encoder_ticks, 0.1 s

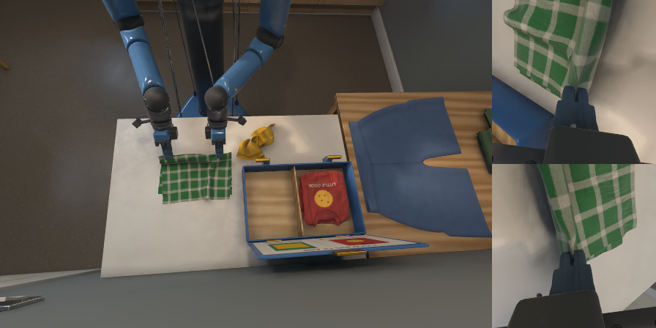R joints -19 -21 114 -12 -61 -69, 416 -141 54, 55 1 -83, 83 0 55, 2. L joints -38 -13 108 -22 -69 -48, 416 49 54, 55 1 -83, -83 -1 -55, 2. Torso joints 727. Base. Camera 751 64 947, -31 9 -95, 6 100 7
1832,1810,3346,1917,1349,1268,2,1611,1896,3281,1799,1259,1503,2,727,0,0,2048

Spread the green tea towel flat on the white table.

1819,1787,3336,1901,1392,1293,0,1590,1878,3274,1781,1279,1536,0,727,0,0,2048
